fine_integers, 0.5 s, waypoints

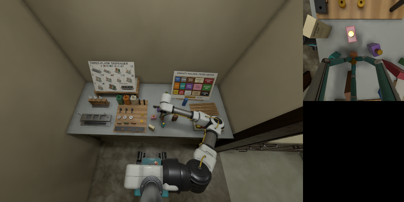R 484 -94 87, 0 0 -100, 87 -50 0, 12, tips 0 -12 199, 10 6 200, -12 7 199. Base. Camera 54 -5 1100, 50 2 -87, 3 -100 0
48402,-9399,8661,27143,15714,-10,1200,0,-1202,19878,979,609,19961,-1164,712,19913,0,0,0

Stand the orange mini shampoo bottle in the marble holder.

53266,-17316,15215,26803,16501,-267,1036,0,603,19223,-1472,-843,18759,1242,-634,18811,4,-13,-1
